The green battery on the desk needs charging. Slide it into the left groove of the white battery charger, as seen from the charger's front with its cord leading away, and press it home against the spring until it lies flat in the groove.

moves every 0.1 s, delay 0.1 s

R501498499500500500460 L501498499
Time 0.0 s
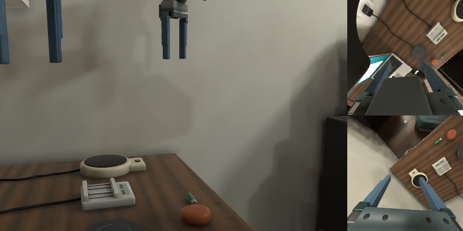C509 R503503496500600500450500413080e521440478 L450503376500600500550500587080e472440364

R501498493500494500460 L501498499501500502500
R502498485500485500460 L501498499502500504500
R504498475500476500500 L501498499504500506500
R505498467500468500472 L501497499505500508500
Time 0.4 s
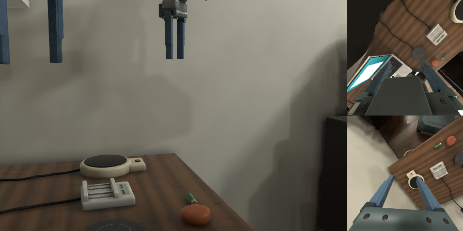C509 R503503493500600500463500407057e521440475 L450503376496600502550501587080e474440363

R506498461500463500500 L502496499506500510500
R506498459500460501500 L502494499506500511500
R506498459500459501500 L501493499506500511500
R506498459500459500500 L501492499506500511500
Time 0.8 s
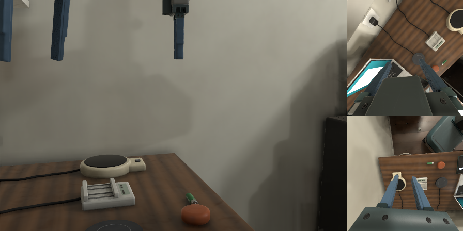C509 R505503477499600500517501401036e524440461 L450501375482598510550501587080e482440358

R506498458500459500500 L501491499507500511500
R506498458499458500500 L502489499507500511500
R506498459499458500500 L502488499507500511500
R506499459500459500500 L502487499506500511500
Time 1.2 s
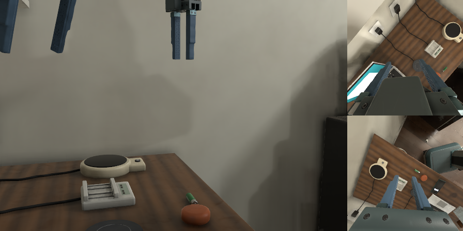C509 R507503459500600500570500429036e528440445 L450498375467592519550500587080e492440352

R506499458500459500500 L501486499506500511500
R506498459500459500500 L502485499506500511500
R506499462500461500500 L502485499506500511500
R506499464500464500500 L502485499506500510500
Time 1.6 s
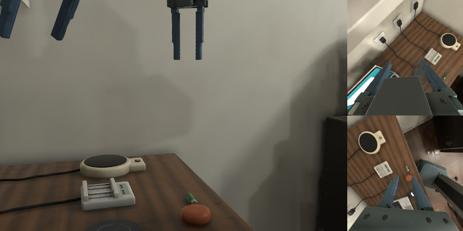C509 R509503442500600500598500481036e531440430 L451493375453584527550501587080e501440347

R505499471499471500500 L501487499505500508500
R504499479499480500500 L501490499503500506500
R502499488499488500500 L501493499
R501499495 L501496499501500501500
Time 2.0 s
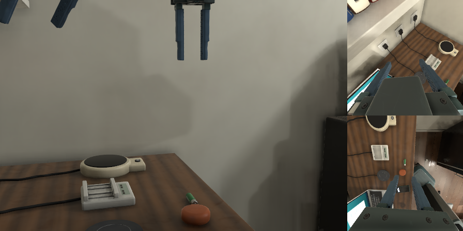C509 R511502431500600500598500519036e533440420 L451488375444577531550501587080e507440344

L501498500
hold
hold
hold
hold
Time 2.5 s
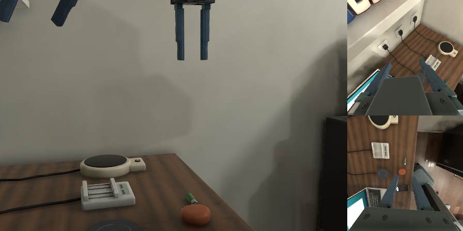C509 R511502430500600500598500521036e533440419 L451488375444577532550501587080e508440343

L502498499
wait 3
L501499499
R501502499 L501501499
R501506499e501507499 L501505499e501507500
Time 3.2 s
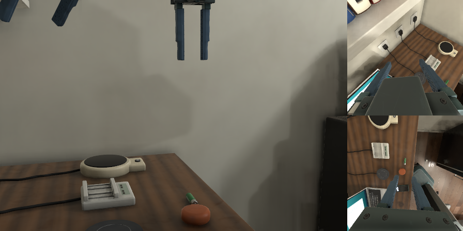C509 R511502430500600500598500521036e533440419 L451488375444577532550501587080e508440343

R501511500e501512499 L501510500e501512500
R501515500e501516500 L501514500e500516500
R501519500e501520499 L501519500e500520501
R501523499e501522499 L501523499e499522501
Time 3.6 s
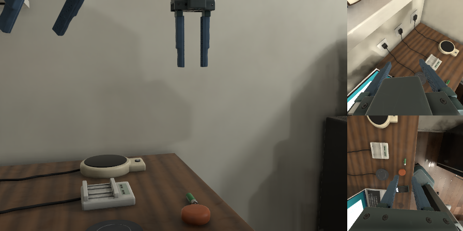C509 R511507430500600500598500521036e533444419 L451492375444577532550501587080e508444343

R501527499e501523499 L501526499e498523502
R501528500e501523499 L501527499500500501500e497523502
R501528500e501523500 L501526500e498523501
R501529500e501523499 L501526500e499523501
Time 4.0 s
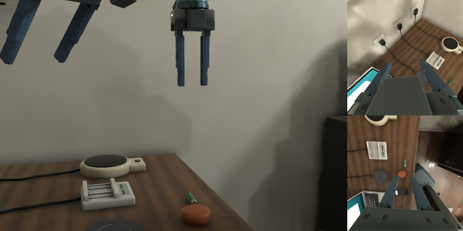C509 R511517430500600500598500521036e533454419 L451503375445578531550501587080e508454344

R501528499e501523499 L501525500e499523500
R501528499e501522499 L501524499e500522500
R501528499e501522499 L501524499e500522500
R501527500e501523500 L501525499e499523500
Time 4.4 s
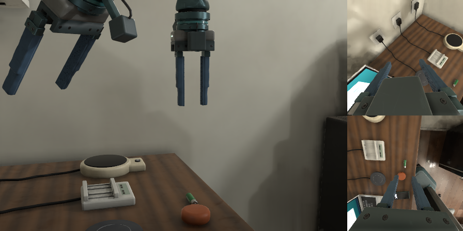C509 R511527430500600500598500521036e533464419 L451513375445578531550501587080e508464344

R500527500e501522500 L501524500e499522500
R500528500e501523500 L501525500e499523500
R501527499e501523499 L501524500e499523500
R501529499e501522499 L501526499e498522501
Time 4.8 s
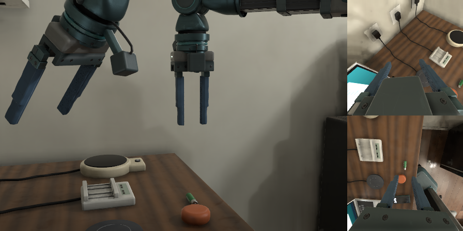C509 R511535430500600500598500521036e533474419 L451521375445578531550501587080e508474344

R501528500e501522499 L501525499e498522500
R501528500e501523500 L500525500e499523500
R501528500e501522499 L501525500e499522500
R501528500e501522499 L501525500e499522500
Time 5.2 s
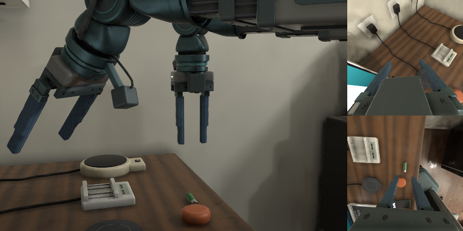C509 R511547430500600500598500521036e533484419 L451533375445578531550501587080e508484344

R501528500e501522499 L501525499e499522500
R501528499e501522499 L501525499e499522500
R500528499e501523499 L501525499e500523500
R500528499e501523499 L501525500e499523500
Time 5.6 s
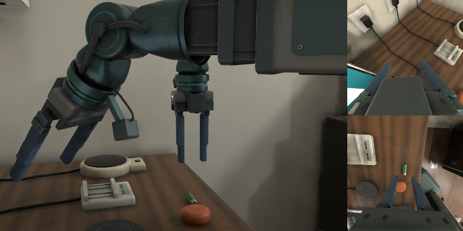C509 R511557430500600500598500521036e533494419 L451543375445578531550501587080e508494344

R501527500e501522499 L500524500e500522500
R501524500e501523499 L501521500e501523499
R501519500e501520500 L501516500e503520498
R501512500e501513499 L501510500e502513499
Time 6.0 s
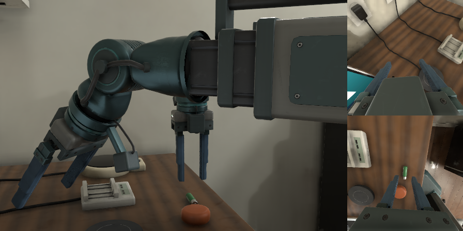C509 R511567430500600500598500521036e533504419 L451552375445577531550501587080e508504344

R501504500e501506499 L500504499e500506499
hold
hold
hold
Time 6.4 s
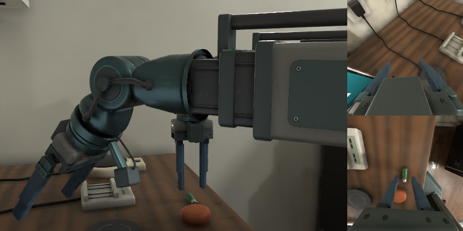C509 R511570430500600500598500521036e533507419 L451556375444577531550501587080e508507343

R501500499 L501499500
R501504499e501505499 L501504500e500505500
R500511499e501512499 L501511500e500512500
R500517500e501518499 L501517500e500518500
R500517500e501518500 L501517500e500518500
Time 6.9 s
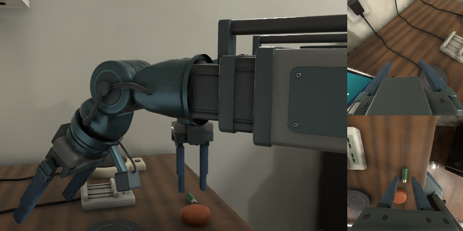C509 R511573430500600500598500521036e533510419 L451558375444577531550501587080e508510343

R501511500e501512499 L501510499e500512500
hold
hold
L501498500
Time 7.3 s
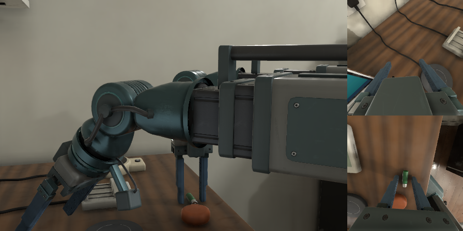C509 R511578430500600500598500521036e533515419 L451563375444576532550501587080e509515343

hold
hold
R501499500500500501464
hold
hold
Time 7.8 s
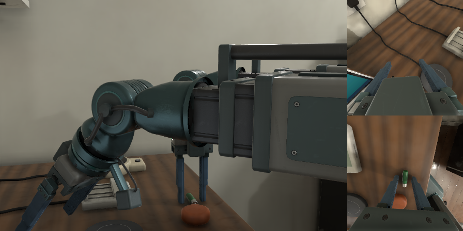C509 R511578430500600500598500521036e534515419 L451563375444576532550501587080e509515343

hold
hold
hold
hold
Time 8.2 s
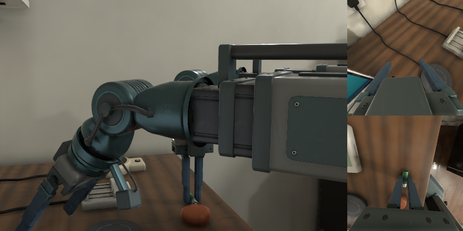C509 R511578430500600500598500521013e534515419 L451563375444576532550501587080e509515343

hold
hold
hold
R501499499
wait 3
R501496499 L500496500
R501490499e499491499 L500490500e499491500
R501481500e499484499 L501481499e500484499
R500476500e499478500 L501476499e501478499
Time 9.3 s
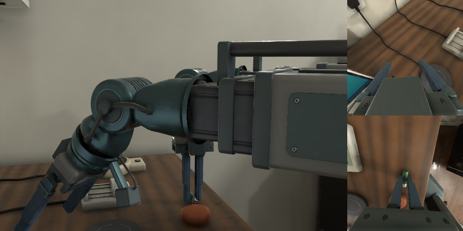C509 R511577430500600500598500521013e534513419 L451562375444576531550501587080e508513343

R500476500e499478500 L501476500e500478500
R501482500e499484499 L501482500e500484500
R501491500
hold
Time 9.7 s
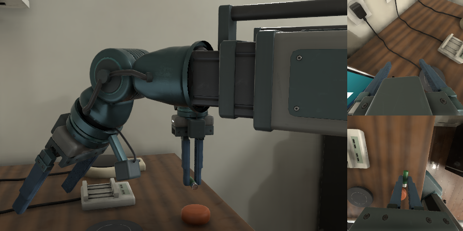C509 R511567430500600500598500521013e534505419 L451553375444577531550501587080e508505343

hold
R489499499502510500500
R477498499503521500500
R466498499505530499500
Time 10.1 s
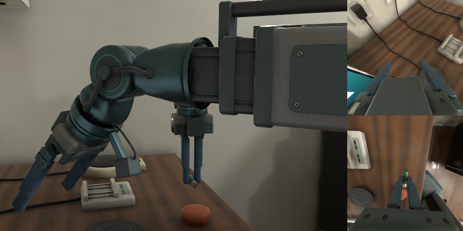C509 R509567430500600501599500516013e532504418 L451552375444576531550501587080e508504343

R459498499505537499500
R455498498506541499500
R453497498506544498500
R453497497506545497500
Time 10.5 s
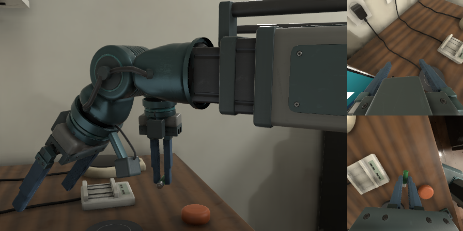C509 R493567430503600507594499465013e514504416 L451553375444576531550501587080e508504343

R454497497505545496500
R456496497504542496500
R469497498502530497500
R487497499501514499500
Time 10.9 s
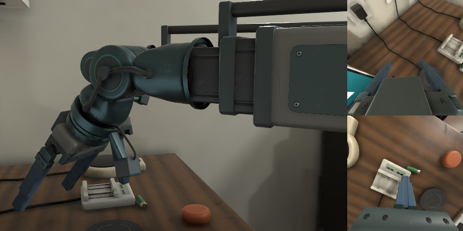C509 R473566429515598509554500416000e488504415 L451553375444577531550501587080e508504343

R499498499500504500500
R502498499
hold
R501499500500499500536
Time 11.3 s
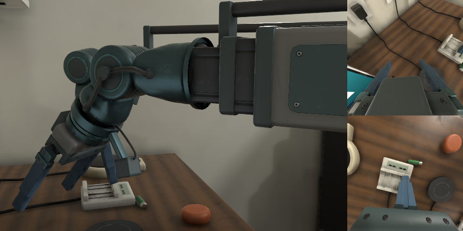C509 R469566429517598508543500410000e483504416 L451553375444576531550501587080e509504343

R503499499500492501500
R507499498499482502500
R511500498498471503500
R513500497497464504500
